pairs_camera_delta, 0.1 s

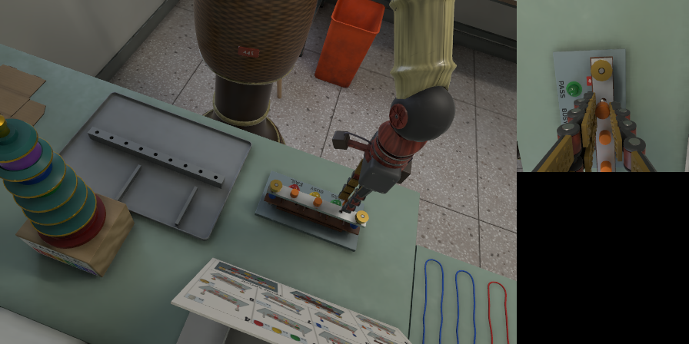R 192 61 708, -13 52 84, -32 78 -53, 15. Base. Camera 743, 13 -52 -84

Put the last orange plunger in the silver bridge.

position x=-1 y=+1 z=+3 grip=-15
